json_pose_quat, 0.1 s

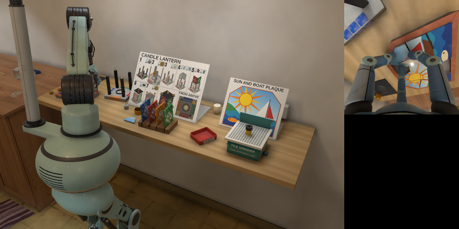R 453 353 44, 0 0 -100, -54 84 0, 32, tips 0 -22 146, 22 12 147, -22 12 147. Base. Camera -868 -815 848, 78 38 -51, 43 -90 -2
{"arm": {"position": [0.453, 0.353, 0.044], "rotation": [0.000, -0.282, 0.959, 0.001], "gripper": 0.032, "thumb": [0.000, -0.022, 0.146], "index": [0.022, 0.012, 0.147], "middle": [-0.022, 0.012, 0.147]}, "base": [0.000, 0.000, 0.000]}

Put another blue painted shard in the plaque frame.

{"arm": {"position": [0.452, 0.354, 0.042], "rotation": [0.001, -0.282, 0.959, 0.001], "gripper": 0.018, "thumb": [0.000, -0.015, 0.144], "index": [0.010, 0.006, 0.142], "middle": [-0.010, 0.006, 0.142]}}
